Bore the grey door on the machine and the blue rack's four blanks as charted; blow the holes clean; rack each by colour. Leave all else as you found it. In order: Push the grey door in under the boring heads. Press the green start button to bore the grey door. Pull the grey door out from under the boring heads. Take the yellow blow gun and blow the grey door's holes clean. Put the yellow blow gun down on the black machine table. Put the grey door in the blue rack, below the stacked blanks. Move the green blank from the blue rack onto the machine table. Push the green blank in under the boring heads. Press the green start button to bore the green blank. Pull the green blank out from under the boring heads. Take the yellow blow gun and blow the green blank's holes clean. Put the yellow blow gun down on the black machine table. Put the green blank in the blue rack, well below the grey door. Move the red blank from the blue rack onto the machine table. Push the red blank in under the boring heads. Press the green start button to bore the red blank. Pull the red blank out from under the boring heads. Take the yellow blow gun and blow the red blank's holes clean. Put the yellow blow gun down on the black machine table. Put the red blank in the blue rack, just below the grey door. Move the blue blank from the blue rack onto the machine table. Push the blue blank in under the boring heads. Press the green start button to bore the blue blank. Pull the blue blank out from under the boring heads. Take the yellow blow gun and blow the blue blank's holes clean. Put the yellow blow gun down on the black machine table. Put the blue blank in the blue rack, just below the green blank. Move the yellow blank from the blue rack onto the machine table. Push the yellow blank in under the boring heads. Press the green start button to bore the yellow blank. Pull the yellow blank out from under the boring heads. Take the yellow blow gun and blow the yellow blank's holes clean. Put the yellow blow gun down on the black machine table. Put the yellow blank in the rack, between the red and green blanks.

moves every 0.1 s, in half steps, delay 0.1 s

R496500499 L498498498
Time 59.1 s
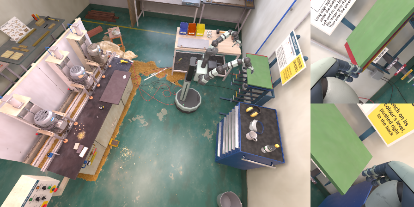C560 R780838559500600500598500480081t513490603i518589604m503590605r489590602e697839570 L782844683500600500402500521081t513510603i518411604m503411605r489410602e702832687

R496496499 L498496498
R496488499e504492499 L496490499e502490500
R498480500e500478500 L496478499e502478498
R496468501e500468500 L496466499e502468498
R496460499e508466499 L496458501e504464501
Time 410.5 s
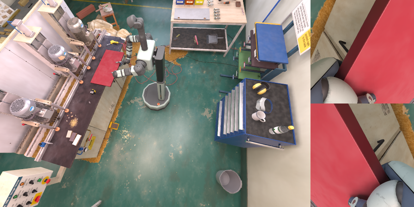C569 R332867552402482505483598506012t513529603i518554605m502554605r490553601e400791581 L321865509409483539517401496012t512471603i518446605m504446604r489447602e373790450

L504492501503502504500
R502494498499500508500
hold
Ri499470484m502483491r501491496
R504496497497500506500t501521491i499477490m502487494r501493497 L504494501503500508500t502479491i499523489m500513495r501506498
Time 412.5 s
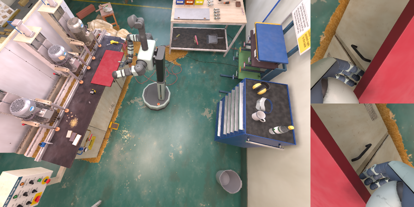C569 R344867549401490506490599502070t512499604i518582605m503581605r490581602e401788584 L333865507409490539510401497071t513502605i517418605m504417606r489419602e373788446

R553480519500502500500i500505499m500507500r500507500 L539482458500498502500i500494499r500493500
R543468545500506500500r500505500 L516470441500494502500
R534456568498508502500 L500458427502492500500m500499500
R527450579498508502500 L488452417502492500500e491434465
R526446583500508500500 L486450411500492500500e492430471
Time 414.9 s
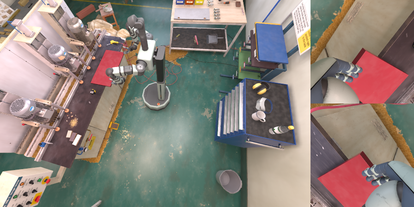C569 R363841590402490519490599502081t512490603i518589604m503590605r490590602e405758596 L333841462404489526510401498081t513510603i518411604m504410605r489410602e371755432

R497512496496500488500 L498512502498500488500
R494518497495502480500e498448484 L493516505497498480500e510480470
R492524499494502473500e499444482 L488522504494496473500e508478483
R490526499493504467500e502454486 L486526502491496467500
R488532504493504463500 L484530504491496463500
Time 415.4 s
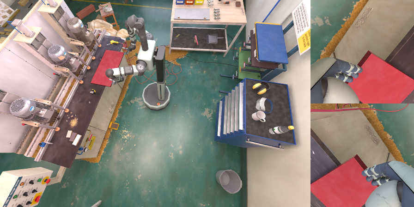C569 R361846589402504520503600499081t512490603i518589604m503590605r490590602e405749594 L331846463403504525496400500081t513510603i518411604m504410605r489410602e373752426

R485530506495504466500 L482528504491496467500
R480526505496504472500 L480526505492496475500
R478520505497502482500e490506489 L479520507494498485500
R475512506e496512501 L475512508
R469504508e501514508 L469504508500500498500
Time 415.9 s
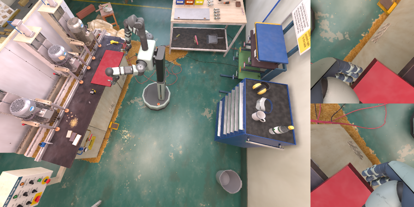C569 R356853590407529522528596494081t512490603i518589604m503590605r490590602e404745590 L326853464407529522471404506081t513510603i518411604m504410605r489410602e372751430

R461500510e504516512 L459498510
R449498511e499518506 L447496511
R441498514m500497500e489520493 L439498515m500504500
R437498515e492522497 L437498515
R439498513e494530503 L439498513m500504501
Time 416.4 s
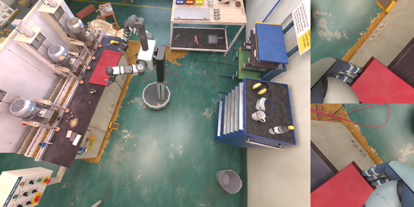C569 R344855593407531522530595493081t512490603i518589604m503591605r490590602e403749591 L313854468408531522469405507081t513510603i518410604m504408605r489410602e371754435

R441498514m500497501e489528493 L441500514m500503501
R441496514 L441498514m500503501
R441496512m501497501e484532486 L441498514
R443498512e491536493 L441498512
R451498511 L449500511m500503501
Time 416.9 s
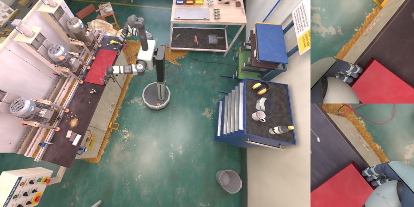C569 R327855597407531522530595493081t512490603i518589604m503590605r490590602e401756589 L297854472408531522469405507081t513510603i517411604m503410605r489410602e369760441

R459498512m500497501 L459500510
R469498506 L471498506
R476498503m500498501 L476498503
R480498503 L480498503m500501500
R480498503 L480498505
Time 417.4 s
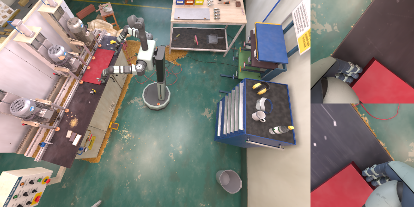C569 R317855600407531522530595493081t512490603i518589604m504589605r490590602e398762587 L286855474408531522469405507081t513511603i517411604m503411606r489410602e369767447

R484498502 L484498504
R488498502 L486500502
R490500501
R490502501500502502500
Rm499496501
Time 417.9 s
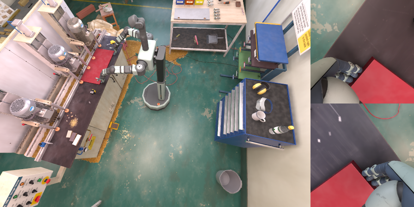C569 R314855600408532521531595493081t512490603i518589604m504591605r490590602e397765585 L283854475408533522468405507081t513511603i517411604m503409604r489410602e370771449

hold
R492500501 Lt500495501i500501500m500505501r500501500
R496500501 L494500501t500492501i500504501m500507501r500504500
R502498498m499495501 L500500498t500489501i500507501m500510501r500507500
R514496496501500504500 L512496496t500489500i500510501m500513501r500510500
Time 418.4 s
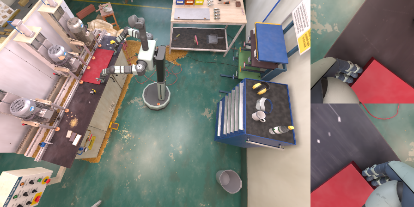C569 R314855600408532522531595493081t512490603i518589604m504590605r490590602e397765585 L284855475408533522468406507081t513504604i517412604m503410604r489413602e370771449

R527490492 L525490492501500506500t500489500i500512501m500514501r500510500
R545478490501498506500m500499500 L541476490501502508500t500495500i500512500m500513500r500511500
R557460486501494510500m500502500 L557460488504506512500t500496500i500505500m500505500r500504500
R564440481502492516500m501503499 L567442487506508515500i500504500m500504500r500504500
R565428477503490520500 L569430488506510517500t500494500m500501500r500503500
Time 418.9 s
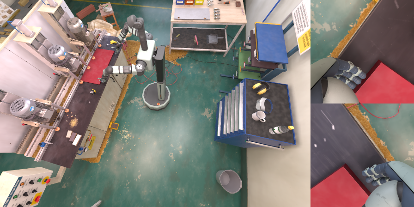C569 R323849598405526519526597494081t512489603i518589604m503588606r490590602e402755591 L293848473407526525475403506054t513493604i517427605m503427605r489426602e369760441

R563422477503488522500e549440535 L569424490507512519500t499500500i500501500r500500499
R564420479503488522500m500501500 L570420492507512521500t500501500i500501500m500501500r500501500
R562424479503488520500 L567424491507512519500m500502500r500501500
R558430480503490520500 L563430491506512517500
R546444483502492516500 L550446493504510514500m500501500
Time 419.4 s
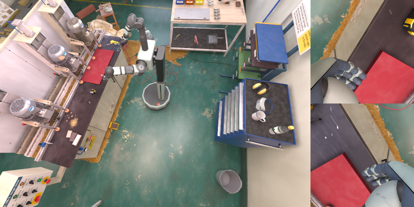C569 R340827592401507510507600499081t512490603i518589604m504590605r490590602e418739602 L311827470407507536493400502050t513492604i517429605m503429605r489428602e377741424

R531460488501494510500 L534464495503506510500
R515480494501496506500 L516480498503502506500
hold
hold
hold
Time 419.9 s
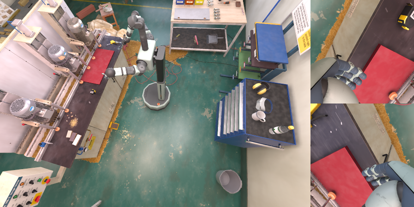C569 R346820589400499506499600500081t512490603i518589604m504590605r490590602e427735607 L317820470408500539500400499050t513492604i517429605m503429605r489429602e381736417

hold
B500502500
B500505500
B501510499
B501515499
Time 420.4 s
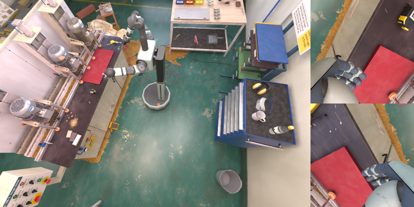C569 R346820589400499506499600500081t512490603i518589604m504590605r490590602e427735606 L317820469408500539500400500050t513492604i517429605m503429605r489429602e381736416

B501521500
B501525500
B502530499
B502534498
B503538498
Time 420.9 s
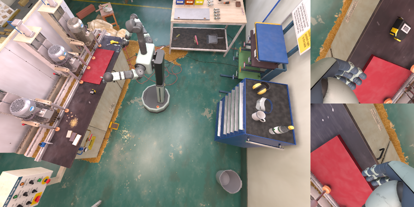C569 R342820576400500506500600500081t512490603i518589604m504590605r490590602e424735594 L314820456408500539500400499050t513492604i517429605m503429605r489429602e378736404

B503542499
B503546499
B503549499
B503553498
B503557498
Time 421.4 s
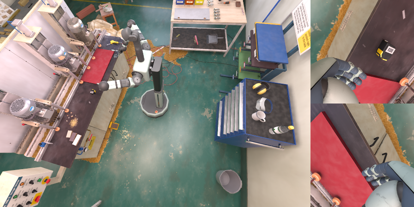C569 R337820552400500507500600500081t512490603i518589604m504590605r490590602e419736572 L307820433408500540499400499050t513492604i517429605m503429605r489429602e372736382

B504559498
B504560498
B504564498
R502498498 B504566498
B505568498
